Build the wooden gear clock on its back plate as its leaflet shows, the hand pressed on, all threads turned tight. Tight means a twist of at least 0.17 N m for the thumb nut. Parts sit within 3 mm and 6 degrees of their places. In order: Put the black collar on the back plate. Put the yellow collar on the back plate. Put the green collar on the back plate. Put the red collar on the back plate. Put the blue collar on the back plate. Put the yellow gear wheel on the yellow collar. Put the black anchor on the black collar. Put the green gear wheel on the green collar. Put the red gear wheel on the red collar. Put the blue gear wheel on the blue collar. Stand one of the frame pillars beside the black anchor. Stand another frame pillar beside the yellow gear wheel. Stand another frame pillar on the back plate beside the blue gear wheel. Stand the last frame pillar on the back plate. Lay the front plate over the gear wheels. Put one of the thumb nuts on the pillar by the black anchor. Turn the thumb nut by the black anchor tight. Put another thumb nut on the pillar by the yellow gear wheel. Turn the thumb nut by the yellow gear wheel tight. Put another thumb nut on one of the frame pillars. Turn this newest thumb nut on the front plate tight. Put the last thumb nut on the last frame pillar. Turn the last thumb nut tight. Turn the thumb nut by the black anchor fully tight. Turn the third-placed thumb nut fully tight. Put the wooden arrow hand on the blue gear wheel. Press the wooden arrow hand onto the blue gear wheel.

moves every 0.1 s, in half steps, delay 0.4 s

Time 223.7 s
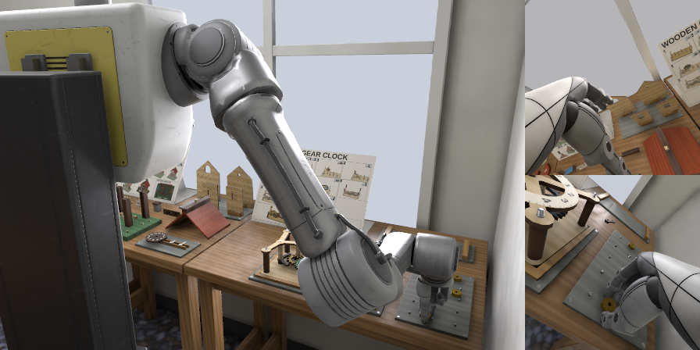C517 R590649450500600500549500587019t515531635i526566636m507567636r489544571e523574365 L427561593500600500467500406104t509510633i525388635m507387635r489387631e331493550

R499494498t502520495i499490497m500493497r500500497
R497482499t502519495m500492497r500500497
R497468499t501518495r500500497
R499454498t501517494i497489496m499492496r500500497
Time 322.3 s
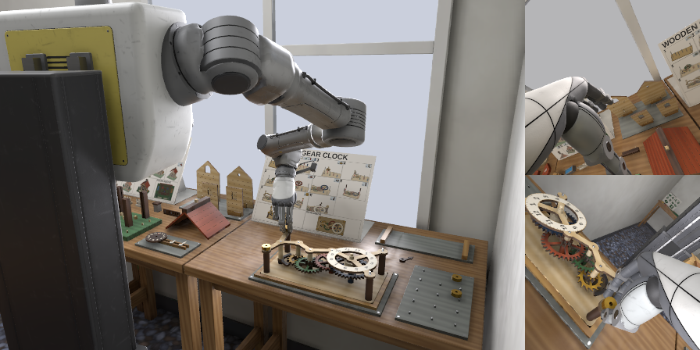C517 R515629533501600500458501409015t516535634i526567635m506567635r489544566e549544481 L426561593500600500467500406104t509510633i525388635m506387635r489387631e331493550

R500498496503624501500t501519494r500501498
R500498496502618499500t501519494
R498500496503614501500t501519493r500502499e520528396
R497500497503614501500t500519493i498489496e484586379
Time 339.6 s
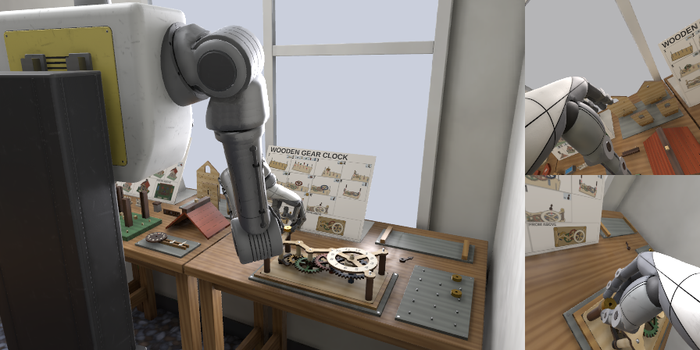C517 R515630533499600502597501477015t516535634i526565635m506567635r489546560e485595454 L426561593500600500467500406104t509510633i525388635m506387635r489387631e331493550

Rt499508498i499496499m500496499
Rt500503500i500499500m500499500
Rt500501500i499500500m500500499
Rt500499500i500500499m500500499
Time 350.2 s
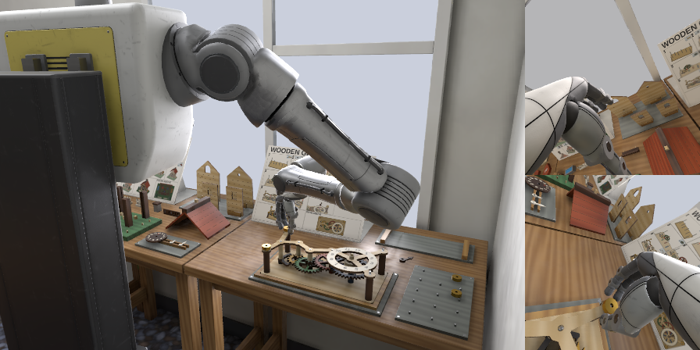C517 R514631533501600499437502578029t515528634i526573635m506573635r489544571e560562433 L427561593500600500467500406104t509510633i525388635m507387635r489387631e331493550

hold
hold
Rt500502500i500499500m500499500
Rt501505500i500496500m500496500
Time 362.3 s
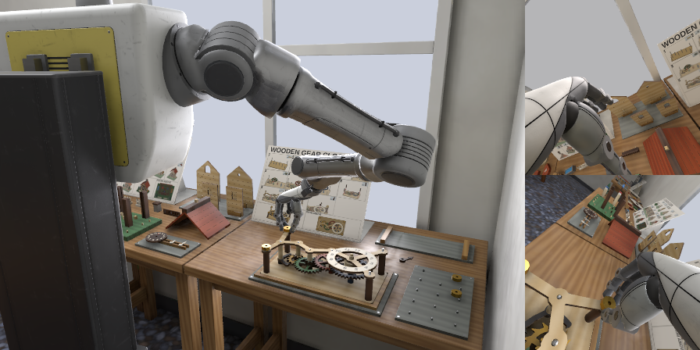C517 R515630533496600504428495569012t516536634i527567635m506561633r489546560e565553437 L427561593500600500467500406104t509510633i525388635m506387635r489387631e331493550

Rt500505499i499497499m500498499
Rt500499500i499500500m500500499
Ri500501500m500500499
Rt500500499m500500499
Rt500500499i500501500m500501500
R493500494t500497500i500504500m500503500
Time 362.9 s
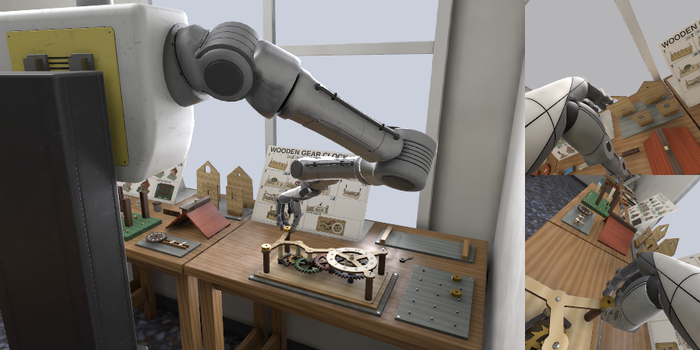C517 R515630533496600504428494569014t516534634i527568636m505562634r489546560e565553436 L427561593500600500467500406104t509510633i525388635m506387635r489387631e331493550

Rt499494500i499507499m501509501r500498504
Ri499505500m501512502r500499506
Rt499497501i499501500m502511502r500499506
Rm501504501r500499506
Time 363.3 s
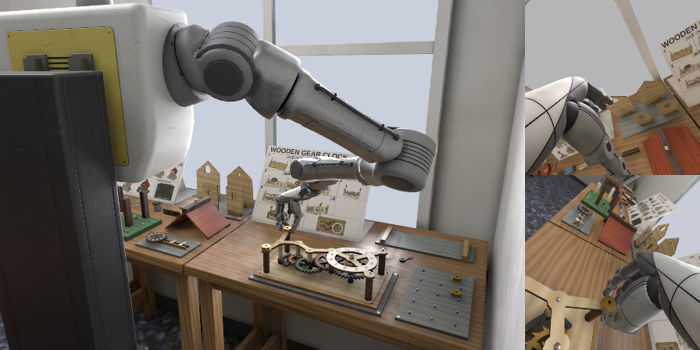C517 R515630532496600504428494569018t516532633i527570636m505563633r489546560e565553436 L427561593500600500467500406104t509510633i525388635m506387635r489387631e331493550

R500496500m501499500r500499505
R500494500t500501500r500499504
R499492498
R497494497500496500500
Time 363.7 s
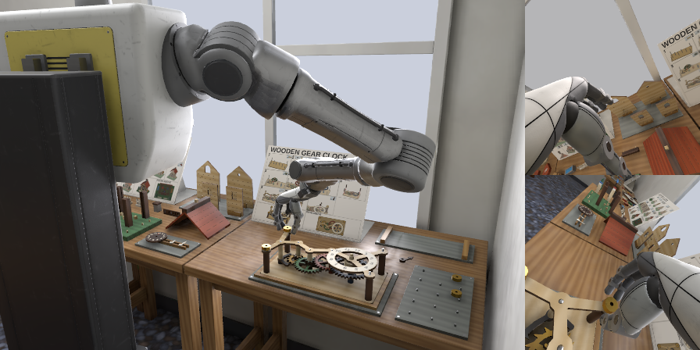C517 R514630532496600504428495569031t515527634i526574635m507576636r489545567e565553436 L427561593500600500467500406104t509510633i525388635m506387635r489387631e331493550

R497496499496482495500
R498498501492460490500r500500501
R501500502494426490500e498464588
R501500502496400495500
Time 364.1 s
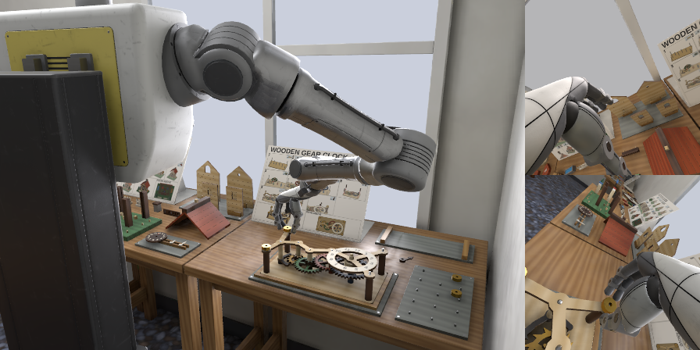C517 R514629532496600504427495569029t515528634i526573635m507573635r489544571e565553436 L427561593500600500467500406104t509510633i525388635m506387635r489387631e331493550

R496498502498384501500
R496496500499380503500
R496496500498378501500
R497496499497388499500
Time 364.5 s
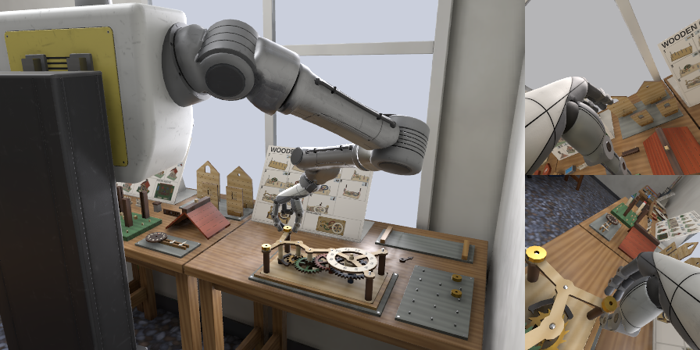C517 R515630532502600500404502530029t515528634i526573635m507573635r489544572e565547451 L427561593500600500467500406104t509510633i525388635m507387635r489387631e331493550

R497498499497430499500
R501498497497472499500i500498500
hold
Ri500497499
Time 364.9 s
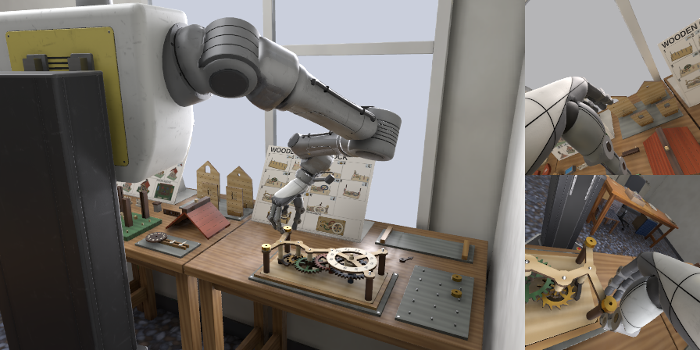C517 R514630533500600501413501450029t515528634i526575636m507573635r489544572e555546471 L427561593500600500467500406104t509510633i525388635m507387635r489387631e331493550

Rt500502500m500498500
Rt501505500m500495500
Rt501505500i501498500
Rt501505500i501499500m500495500
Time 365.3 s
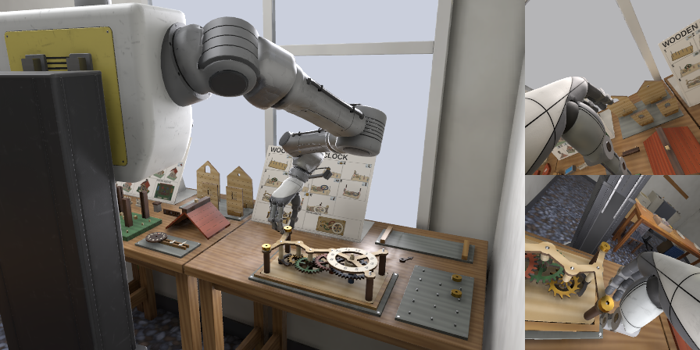C517 R514630533500600500420500440030t515528634i525575636m507573635r489544572e553546474 L426561593500600500467500406104t509510633i525388635m506387635r489387631e331493550

Rt500499500m500495500
Rt500499500m500495500
Rm500495500
Rm500495500
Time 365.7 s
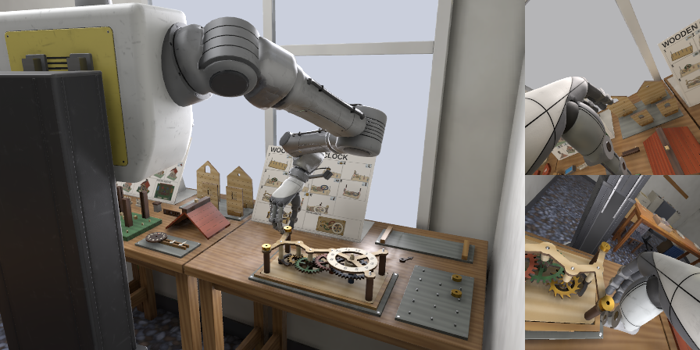C517 R514630533500600500420500440023t516532635i525576636m507568635r489544572e553546474 L426561593500600500467500406104t509510633i525388635m506387635r489387631e331493550

Rt500505499i500496499m500498499
Rt501513497i500492498m499495497r500500497
Rt502520494i500489497m499492495
Rt502520493i500488497r500500497
R504500494500504500500t502519494i499487497r500500497
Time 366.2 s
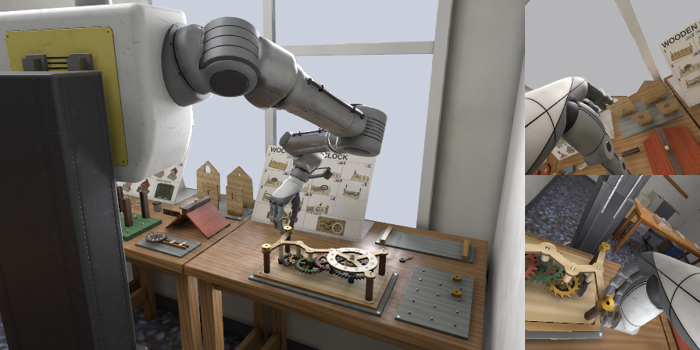C517 R514630533500600500420500440021t515532634i525576636m507563636r489544572e553546474 L426561593500600500467500406104t509510633i525388635m506387635r489387631e331493550

R506500489500514500500t501518494i499487497m500495499r500500497
R507498486499520498500t501517494m500496499r500500497
R507498486499516498500t501517494r500500497
Rt501518494i500491498r500501497
Rt501518493i500494498m500494497r500501497
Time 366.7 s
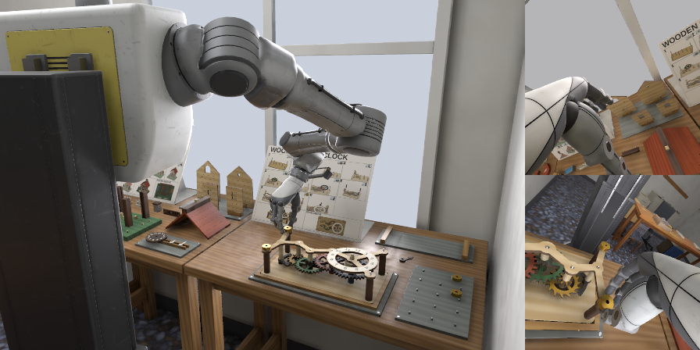C517 R514630534500600500418500443014t516536634i524573635m506560633r489544567e553546474 L426561593500600500467500406104t509510633i525388635m506387635r489387631e331493550

Rt501518493r500501497
Rt500513496i500496499m500496498r500500499
Rt500504499i500499500m500499500r500500501
Rt500499500i500501500m500501500
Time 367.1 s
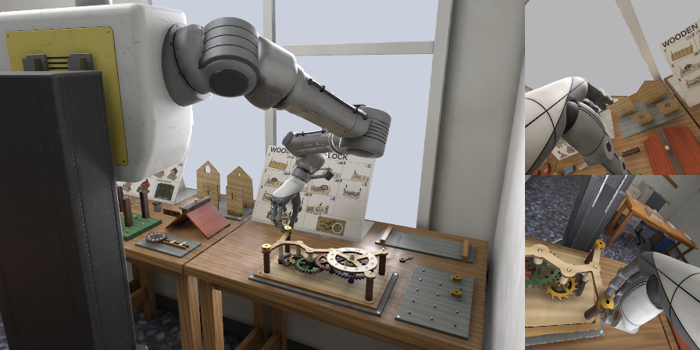C517 R514630534500600500415500448014t516535634i525570635m506560634r489544564e555546472 L426561593500600500467500406104t509510633i525388635m506387635r489387631e331493550

R506500489
Ri500501500m500501500
Rt500500499i500501500m500501500
Rt500498500i500504500m500503500
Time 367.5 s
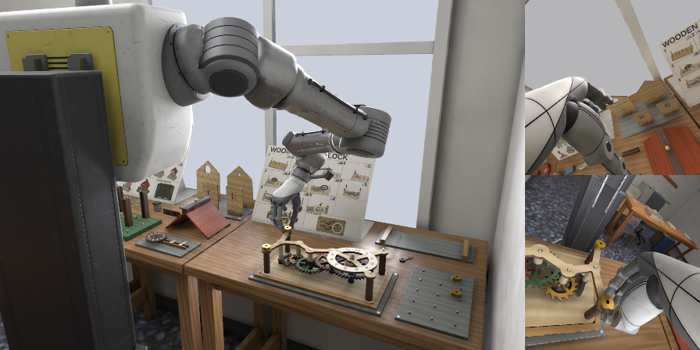C517 R514630533500600500415500448016t516534634i525571635m506561634r489545563e555546472 L426561593500600500467500406104t509510633i525388635m506387635r489387631e331493550

Rt499496500m500504499
Ri500502500
Rt500498500i500499500m501502499
Ri500498500
R500498496i500497500m501499500
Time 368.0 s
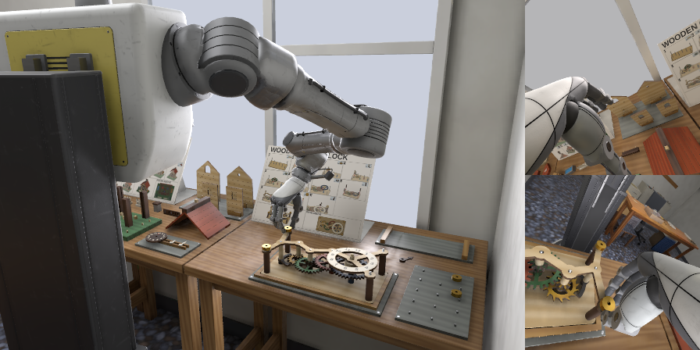C517 R515630533501600500414500448023t515531634i525574635m506566635r489545563e555546472 L427561593500600500467500406104t509510633i525388635m506387635r489387631e331493550

R501496497m500498500
R501494497i500498500m500497500
R501494497500496500500
R499494498500484500500m500496499
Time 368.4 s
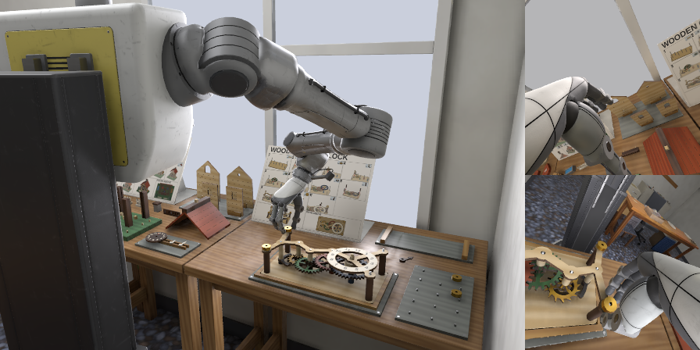C517 R515630532501600500414500448025t515529634i525573635m507569634r489545563e555546471 L427561593500600500467500406104t509510633i525388635m506387635r489387631e331493550

R499498498500462500500m500495499e477492538
R499500498500428500500
R498500501500400500500m499495498
R498500501499384498500
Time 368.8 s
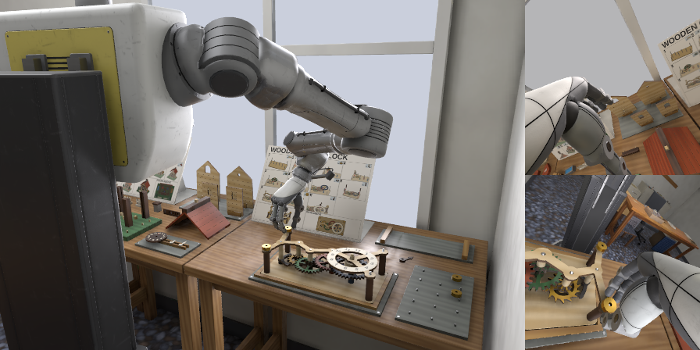C517 R515629532501600500417500445024t515529634i525571635m507569635r489545563e555546472 L427561593500600500467500406104t509510633i525388635m506387635r489387631e331493550

R499500498499382498500e455488558
R500500496499382498500
R500500496499392498500e476466542
R499500498499432498500
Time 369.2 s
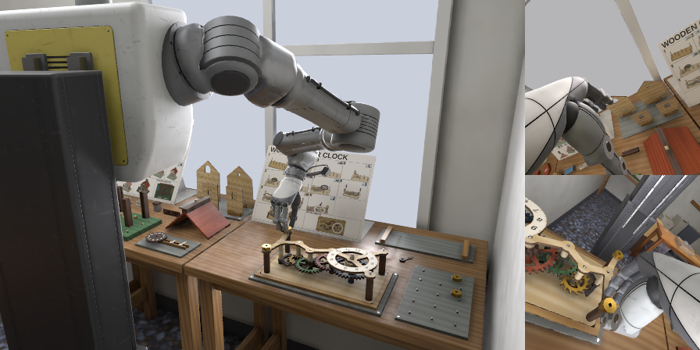C517 R515629532500600500456500410023t515529634i525571635m506566634r489545563e546544483 L426561593500600500467500406104t509510633i525388635m507387635r489387631e331493550

Rm501500500
R501500497500498500500
hold
Rt500501501i501500501m501503502r500499508
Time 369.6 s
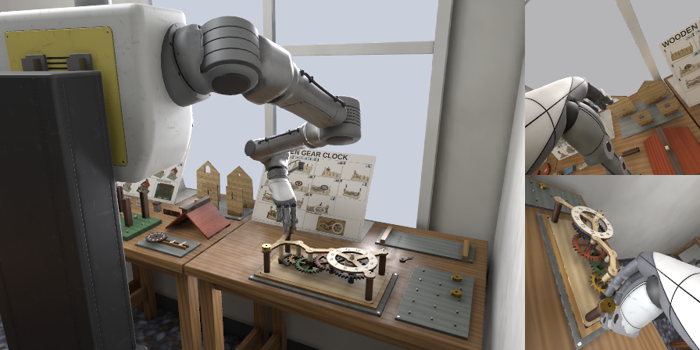C517 R514630532500600500535500406022t515529634i525571635m506564633r489545563e542539491 L426561593500600500467500406104t509510633i525388635m507387635r489387631e331493550

Rt501504501i501497501m500503502
Rr500499507
Rt501506500i500494500
Rt500501500i500494500
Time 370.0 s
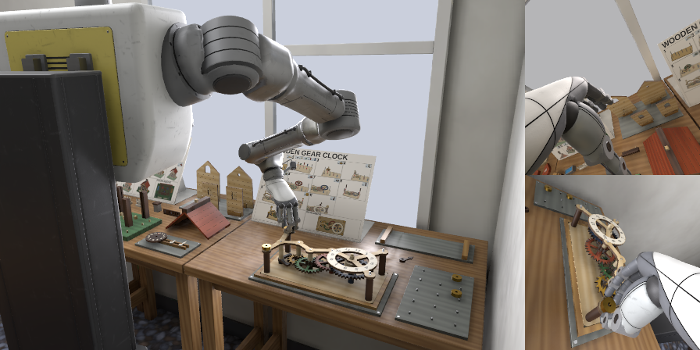C517 R514630532501600500536500407023t515529634i525571635m507565634r489544565e542539491 L426561593500600500467500406104t509510633i525388635m506387635r489387631e331493550

Ri500494499
Rt501507498i499497499m500498499r500500499
Rt502515496i498495498m500495498r500500497
R499500498500502500500t502517495i498494498m500494498
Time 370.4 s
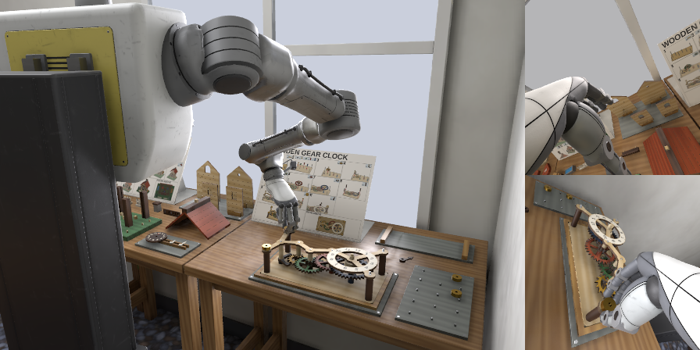C517 R515630532501600500536500407018t515532635i526567636m507567635r489543571e542539491 L426561593500600500467500406104t509510633i525388635m506387635r489387631e331493550

R499498498501512502500t502516495r500500497
R501498497501520502500t501515495i499493497r500500497
R501498497503516501500t501516496i498492497m500494498r500500497
Rt502518495i498491497m500493497r500500497
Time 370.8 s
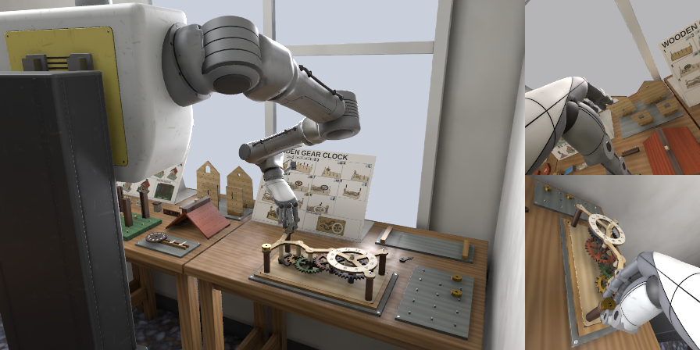C517 R515630533501600500535500406016t516534634i526566636m507566635r489543569e542539491 L426561593500600500467500406104t509510633i525388635m506387635r489387631e331493550

R502498499500502500500t502520494i498490497m499492497r500500497
Rt502521493r500501497
Rt502521493r500501497
R501498497500504500500t502525490i497487495m500489495
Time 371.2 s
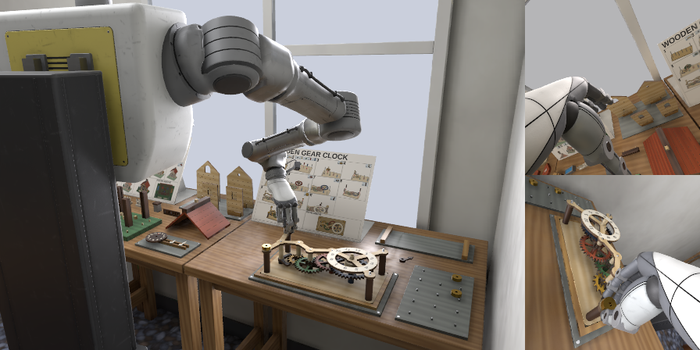C517 R515630533500600501526501404016t516534634i526566635m507566635r489544566e543539490 L426561593500600500467500406104t509510633i525388635m506387635r489387631e331493550

R501500497497516499500t504534485i496482493m500485493r500501498e490500508
R501500497495528498500t504535484
R502500499493534499500t504536484i496481493m499484493r500501499
R502500499491532499500t504536484r499502499
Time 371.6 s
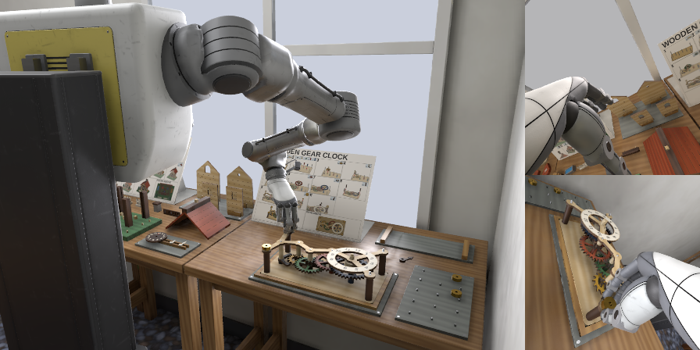C517 R514630533500600500525500403015t516535634i526566635m506565635r489545562e542539490 L426561593500600500467500406104t509510633i525388635m507387635r489387631e331493550

R504500498496522500500t504536484
Rt504535484
Rt504535484i496480492
Rt504535484
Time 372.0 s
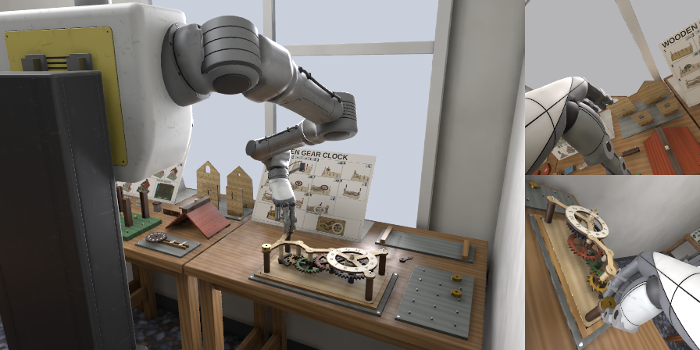C517 R514630533500600495504495400014t516535634i526567636m507565635r489546560e541540492 L426561593500600500467500406104t509510633i525388635m506387635r489387631e331493550

R505500496500504500500t504535484
R507500497500516500500t503535485
R509500496500528500500t503535485i497479492
R509500496500536500500t503535484
R508502494499534498500t503535484m500487493
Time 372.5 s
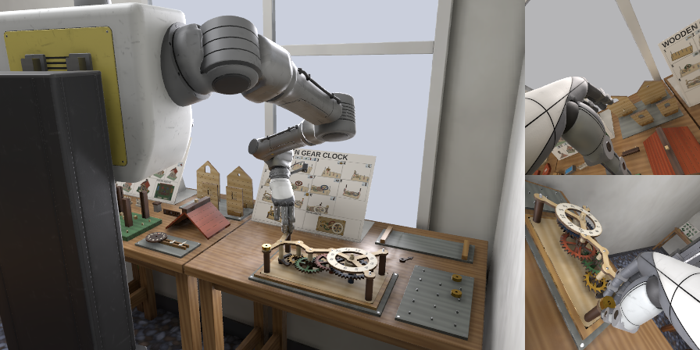C517 R514630533500600495501495400013t516536634i526567636m506564635r488547560e541540491 L426561593500600500467500406104t509510633i525388635m506387635r489387631e331493550

R508502494499522498500t503535484m500489494
Rt503535484
Rt503535484
Rt503535484
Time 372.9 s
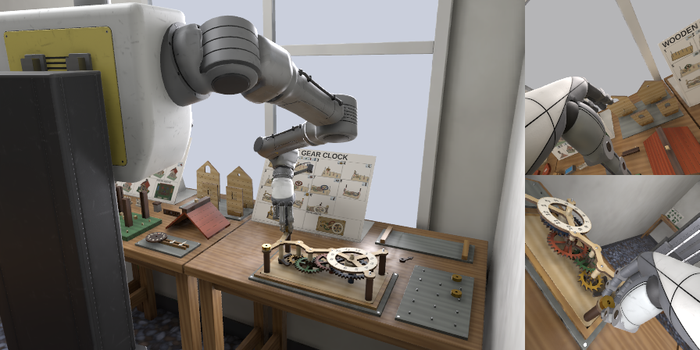C517 R514630533499600495482495402012t516536634i529566636m506562634r488547560e542541490 L426561593500600500467500406104t509510633i525388635m506387635r489387631e331493550

Rt502525490i495485495m499492496
Rt500508498i498496499m500497499
Rt500499500i500501500m500501500
R508500494
Ri500501500m500501500
Rt500501500i500502500
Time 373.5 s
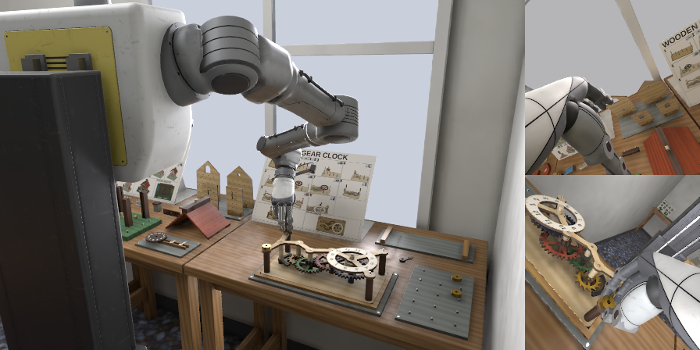C517 R514630533499600495479495402013t516535634i529566636m506563634r488547560e542541489 L426561593500600500467500406104t509510633i525388635m506387635r489387631e331493550

Rt500498499i500504500m501503500
R507500495500500500500t499495499i499506499m501508500r500498504
Rt499494499i498505499m501510500r501497507
Rt499496500i497503500m501509501r501497507
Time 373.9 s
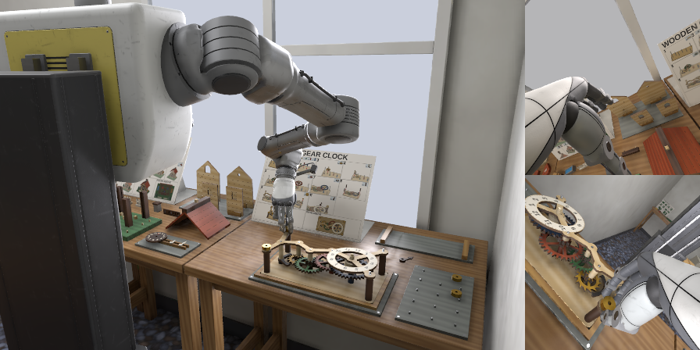C517 R514630533499600495478495403017t516532635i529568636m506564634r488547560e542541489 L426561593500600500467500406104t509510633i525388635m506387635r489387631e331493550

Rt500499501m500504501r501499507
R499496498i499500500m500501501
Rt500501500r500500503
R499494498t500501500m500499501
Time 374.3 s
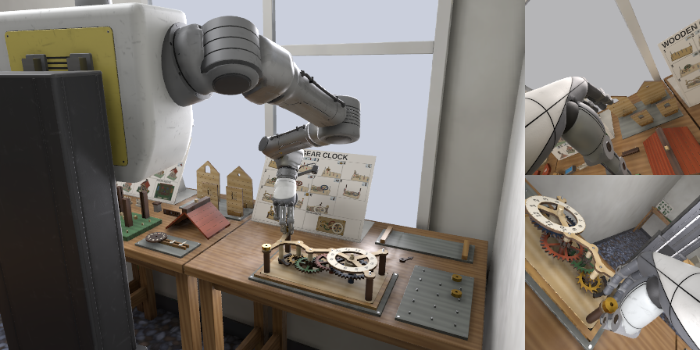C517 R515630533499600495477494403030t515527634i527574635m507574634r489544566e543541489 L427561593500600500467500406104t509510633i525388635m506387635r489387631e331493550

R498494496502496499500m500498500
R498494496508484499500r500500501
R500498494513462499500
R498498494509428501500e492486516
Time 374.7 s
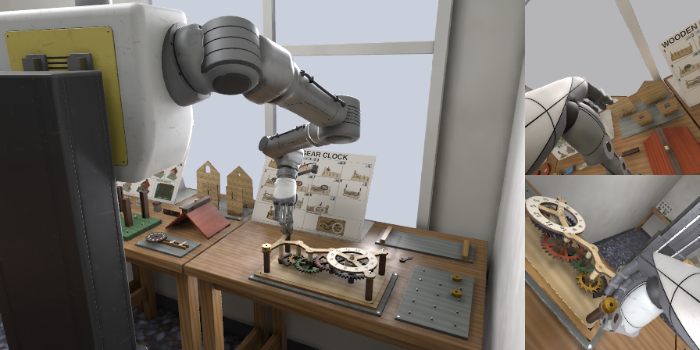C517 R515630533499600495478495403030t515528634i526574635m507575636r490544571e543541489 L426561593500600500467500406104t509510633i525388635m506387635r489387631e331493550

R497500497504398500500
R497500499500384500500
R497500497499388498500e487470527
R498500496499408498500e492458527
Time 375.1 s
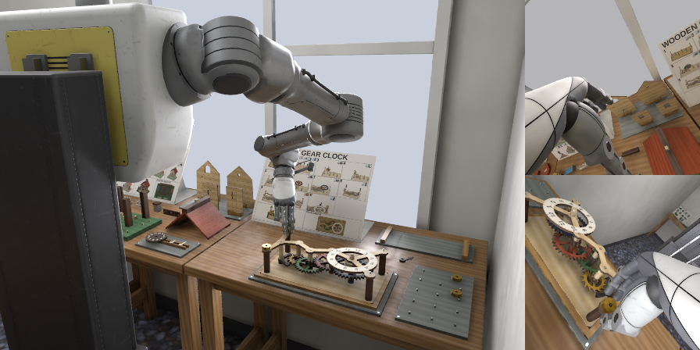C517 R515629532500600501504501400029t515528634i526574635m507573635r490544571e544539489 L427561593500600500467500406104t509510633i525388635m506387635r489387631e331493550

R500500496500430500500e496460521
R498500496500442500500e482434540
R497500497502446499500e448384574
R502496499500464500500e445398566
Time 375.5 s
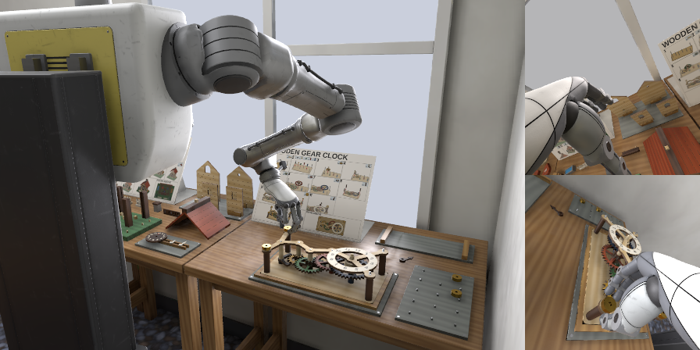C517 R514630533499600500576500435029t515528634i526574635m507573635r490544572e542533494 L426561593500600500467500406104t509510633i525388635m506387635r489387631e331493550

hold
R502498495
hold
hold
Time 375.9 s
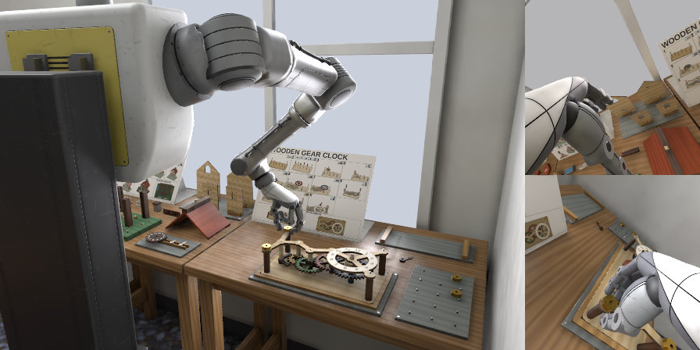C517 R514630533499600501592501461029t515528634i526574635m507573635r490544572e535515504 L427561593500600500467500406104t509510633i525388635m507387635r489387631e331493550

hold
hold
R501500497
hold
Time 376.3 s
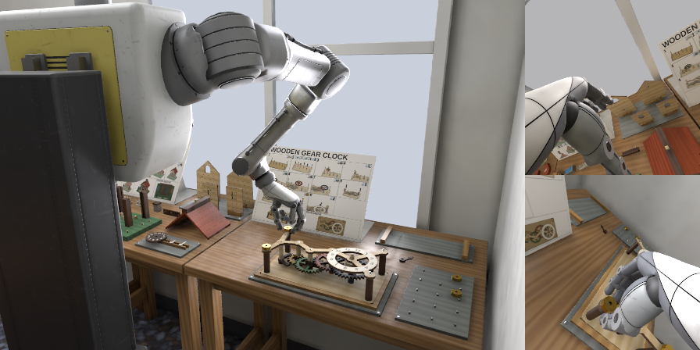C517 R514630532499600500592501461029t515528634i526574635m507573635r490544572e535514505 L427561593500600500467500406104t509510633i525388635m507387635r489387631e331493550

hold
hold
R501498497502524499500t501504500i500498500m500497500
R499496498501544497500t501505500i500496500m500495500
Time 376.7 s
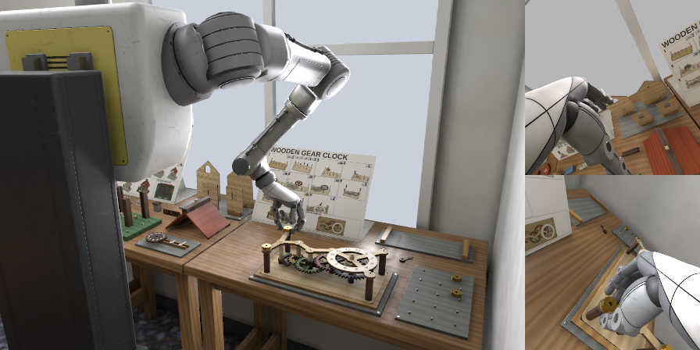C517 R515630532499600500592501461029t515528634i526574635m507573635r490544572e535514505 L426561593500600500467500406104t509510633i525388635m506387635r489387631e331493550

R499498498501536497500t501505500m500495500
Rt501505500i499496500m500495500
R501498497500502500500t500500499i499496500m500495500
R501498497i500496500m500499500
Ri500496500
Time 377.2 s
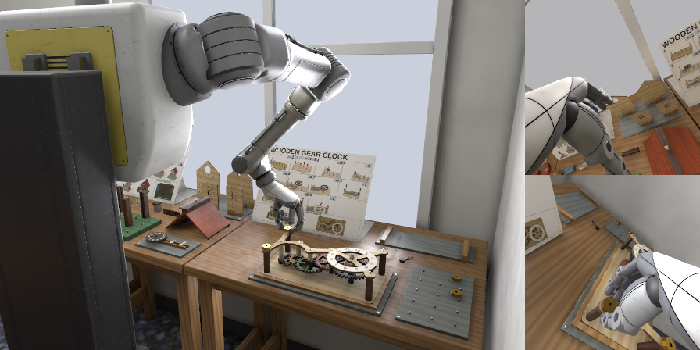C517 R514630532500600501583500445022t515532634i526571635m507569635r490544572e535516505 L426561593500600500467500406104t509510633i525388635m507387635r489387631e331493550

Rt501507499i500499500m500497499r500500499
Rt501515497i499497499m499493498r500500497
R500498500497500499500t502523494i498493497m499489496
R500500500496500495500t503528490i498488495m499486493r500500497
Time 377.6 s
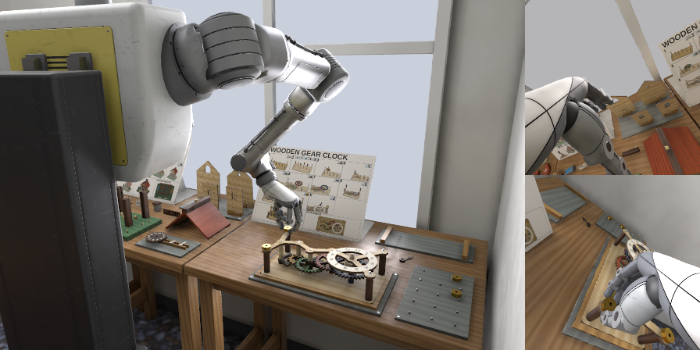C517 R515630532500600501582500442019t515531634i526567635m507567636r490544572e535516505 L426561593500600500467500406104t509510633i525388635m506387635r489387631e331493550

R500500500495500493500t503527490r500500497
R502500499497500493500t503530488i498486495m499484492r500500497
R502500499t504533486i498484495m499482491r500500497
Rt504536483i497483493m499480489r500500497
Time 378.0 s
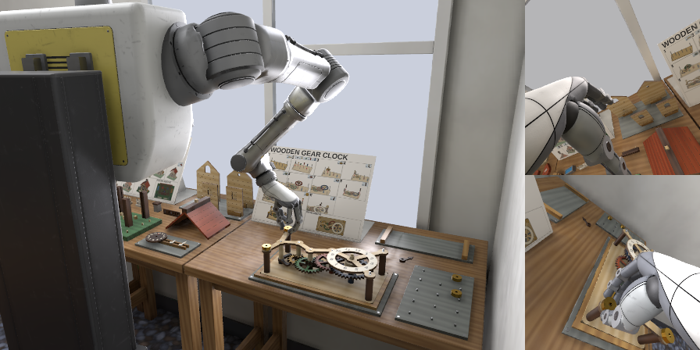C517 R514630533501600499582499442016t516534634i525567635m506566636r490544569e533516505 L426561593500600500467500406104t509510633i525388635m506387635r489387631e331493550

Rt504536483r500501497
Rt504536483r500501497
R503500497500504500500t504536483r500501497
R503500497500514500500t504536483e490504506
